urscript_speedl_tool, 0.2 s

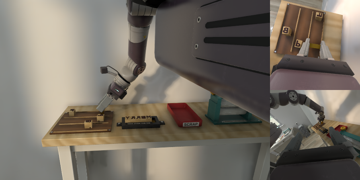R 390 74 472, -95 7 31, 32 33 89, 94. L -142 275 668, -65 76 -4, -7 0 100, 37. Base. Camera 1119, 0 29 96, 100 1 0

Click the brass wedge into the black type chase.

speedl(in_tool([0.000, 0.000, 0.000, 0.00, 0.00, 0.00]), a=5) # right
rq_move(0) # right
speedl(in_tool([0.057, -0.007, -0.101, 0.00, 0.00, 0.00]), a=5) # left
rq_move(254) # left
set_base([0.000, 0.000, 0.00])
